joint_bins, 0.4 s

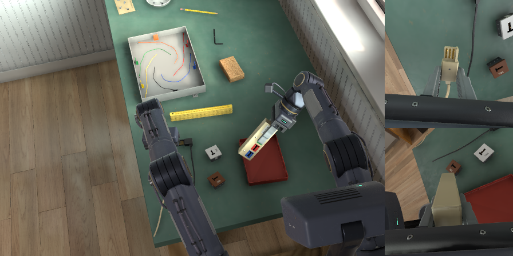R joints -31 59 -38 54 52 91 108, 561 39 199, -24 62 -75, 90 -15 -42, 29. L joints 9 47 -10 56 -5 78 -20, 579 344 106, -9 -15 -98, -9 -98 16, 24. Torso joints 471. Camera -395 233 1533, 60 1 -80, -6 -100 -6

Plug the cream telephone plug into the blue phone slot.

126 136 142 127 148 106 120 0 128 111 143 152 164 162 151 0 128
